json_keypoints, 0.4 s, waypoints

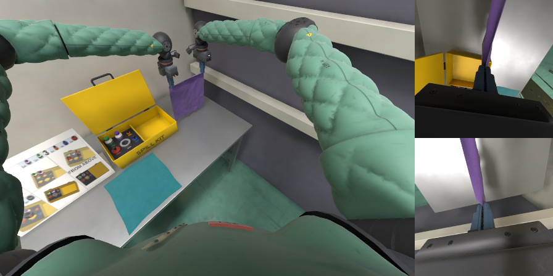R 1037 -54 307, 0 0 -100, 77 64 0, 2. L 879 133 308, 1 -1 -100, -77 -64 0, 2. Base. Head -5 52. Camera 145 -5 753, 61 -6 -79, -9 -100 0
{"right": {"points": [1036.7, -54.4, 426.6, 1028.3, -61.0, 306.6, 1045.2, -46.8, 306.6]}, "left": {"points": [878.3, 133.4, 427.7, 870.5, 125.5, 307.7, 887.7, 139.8, 307.7]}, "base": [0.0, 0.0, 0.000], "head": [-0.090, 0.905]}

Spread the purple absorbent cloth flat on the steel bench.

{"right": {"points": [1023.0, -67.8, 402.0, 1015.0, -75.3, 282.0, 1032.3, -60.6, 282.0]}, "left": {"points": [862.7, 120.6, 402.0, 854.6, 113.5, 282.0, 871.5, 127.7, 282.0]}, "base": [0.0, -0.1, -0.001]}
